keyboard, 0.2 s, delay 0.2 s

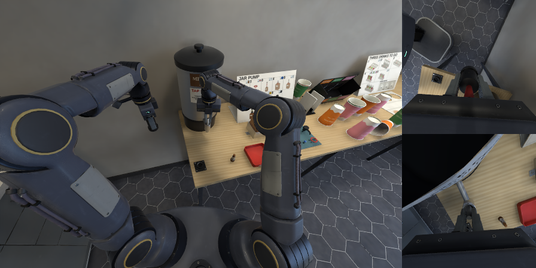R 37 496 515, 0 100 0, 100 0 -6, 11. L -218 425 419, 0 100 0, -49 0 87, 36. Base. Camera 672, 0 77 64, 100 0 0

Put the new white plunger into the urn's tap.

R> z15 L> x10
